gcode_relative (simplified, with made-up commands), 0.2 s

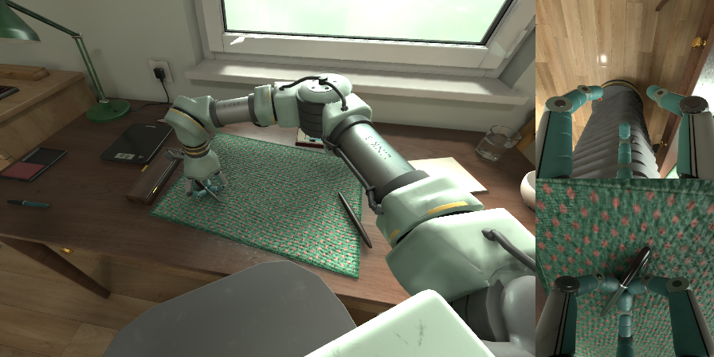R 555 -40 757, 0 0 -100, 39 -92 0, 10, tips 0 -17 132, 11 7 131, -8 6 131. L 326 405 901, 0 0 -100, 100 0 0, 71, tips 0 44 147, 37 -22 147, -37 -22 147. Base. Head -23 46. Camera 100 -29 1251, 64 -27 -72, -39 -92 0

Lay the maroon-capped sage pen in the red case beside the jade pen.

T1 G91 G1 X1.8 Y-17.3 Z30.2 A-0.4 B-0.9 C-8.8 S0.0
T2 G91 G1 X0.0 Y0.0 Z0.0 A0.0 B0.0 C0.0 S71.6
